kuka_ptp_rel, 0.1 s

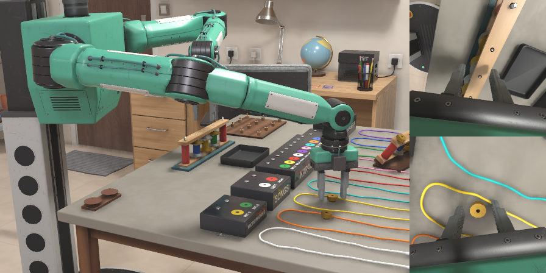R joints 87 21 -112 44 -75 73 -84, 771 -263 19, 0 0 -100, 96 26 0, 46. L joints 95 39 -100 130 89 -82 -8, 389 117 123, 0 0 -100, 99 -16 0, 42. Torso joints 589. Base. Camera 653 -1669 569, -14 95 -27, 99 14 -2

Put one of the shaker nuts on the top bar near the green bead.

R: PTP_REL {A1 -0.02, A2 -0.03, A3 0.01, A4 -0.07, A5 0.01, A6 0.01, A7 -0.04}
R: GRIP(12.4)
L: PTP_REL {A1 0.04, A2 1.63, A3 -0.03, A4 0.72, A5 0.28, A6 -0.35, A7 3.19}
